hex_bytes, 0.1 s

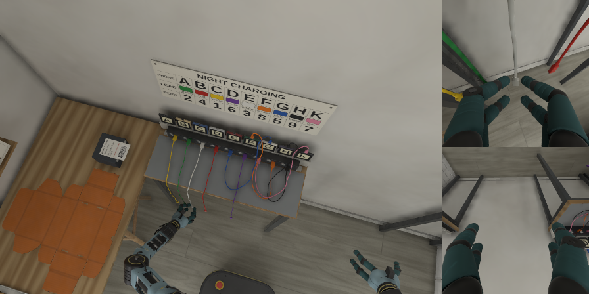R 508 1171 0, 16 82 55, -96 0 28, 112, tips 19 -66 131, 19 66 131, -19 66 131, -19 -66 131. L -166 1736 266, 45 64 63, 80 3 -60, 17, tips 19 17 131, 19 -16 131, -19 -17 131, -19 17 131. Base. Camera 2227, 0 94 33, 100 0 0

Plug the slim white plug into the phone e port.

800800800800800800000800800800800800800800800800800800800800800800800800800EBA800800800800800800800800800800800800800800800
